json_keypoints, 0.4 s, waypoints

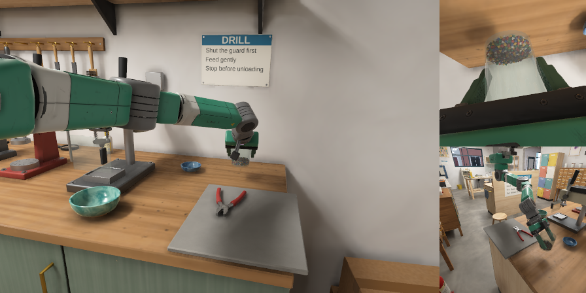R 794 -168 962, 70 10 -71, -14 99 0, 76. Camera -121 -289 1239, 94 21 -26, 22 -97 3
{"arm": {"points": [710.2, -179.4, 1047.2, 800.5, -215.2, 962.0, 787.4, -120.1, 962.3]}}

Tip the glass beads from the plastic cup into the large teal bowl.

{"arm": {"points": [691.8, -166.2, 1054.9, 782.5, -198.2, 969.7, 768.4, -107.9, 969.9]}}
